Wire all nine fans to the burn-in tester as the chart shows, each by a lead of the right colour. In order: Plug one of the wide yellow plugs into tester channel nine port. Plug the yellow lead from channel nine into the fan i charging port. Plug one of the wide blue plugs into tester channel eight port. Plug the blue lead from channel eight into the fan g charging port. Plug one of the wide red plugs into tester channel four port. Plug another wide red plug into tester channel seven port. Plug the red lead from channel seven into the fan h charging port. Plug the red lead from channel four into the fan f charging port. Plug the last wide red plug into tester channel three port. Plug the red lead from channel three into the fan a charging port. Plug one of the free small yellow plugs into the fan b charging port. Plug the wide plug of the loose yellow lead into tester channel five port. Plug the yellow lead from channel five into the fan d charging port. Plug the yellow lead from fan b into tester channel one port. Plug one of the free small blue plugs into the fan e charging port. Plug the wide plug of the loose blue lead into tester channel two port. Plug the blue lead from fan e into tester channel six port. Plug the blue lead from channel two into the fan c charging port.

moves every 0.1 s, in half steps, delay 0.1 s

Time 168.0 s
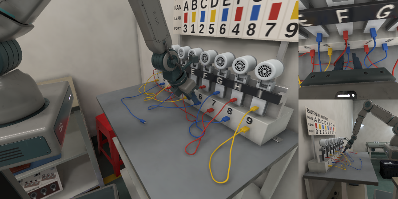C528 R541575389552581527546500411026e474448358

R457448486499516501496
R450474491500532503500
R438496492500548503500
R431512488499560501500
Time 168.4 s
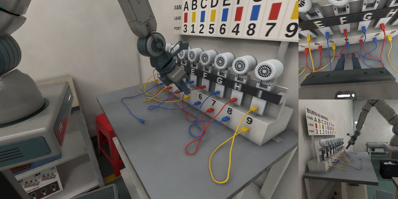C528 R531564385554581522537500407022e462437361

R423520487499566501500
R416522486499570501500
R415524484499572501500
R422522485497566500500
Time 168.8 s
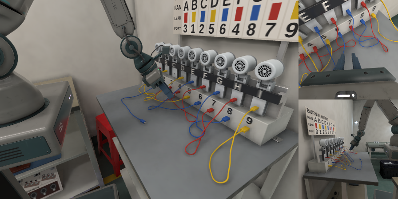C528 R516567382557582497494501400022e448437384

R429520487497558500500
R432520487497554500500
R432524490499554501500e348624648
R431526494500554500500e342652634
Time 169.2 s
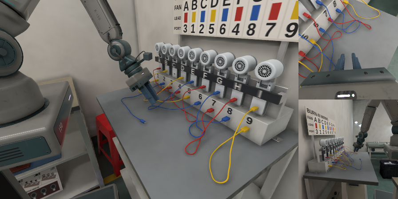C528 R501571379551582474454500411022e427448409

R443532495499546499500e378638594
R460540492499534499500e434604553
R479538493499518501500
R490528496499508501500
